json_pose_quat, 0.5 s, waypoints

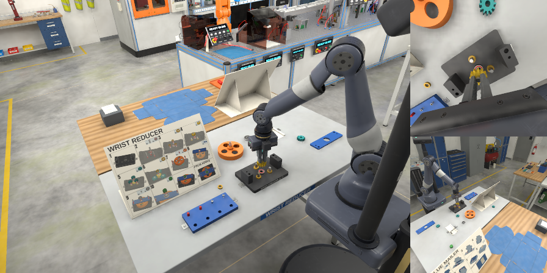R 388 190 92, 0 -1 -100, -26 -97 1, 11. Base. Camera -291 805 834, 74 -38 -56, -51 -86 -8
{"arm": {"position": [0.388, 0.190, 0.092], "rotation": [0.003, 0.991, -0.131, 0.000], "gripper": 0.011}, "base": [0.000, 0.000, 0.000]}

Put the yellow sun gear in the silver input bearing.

{"arm": {"position": [0.388, 0.190, 0.077], "rotation": [0.003, 0.991, -0.130, 0.001], "gripper": 0.000}}
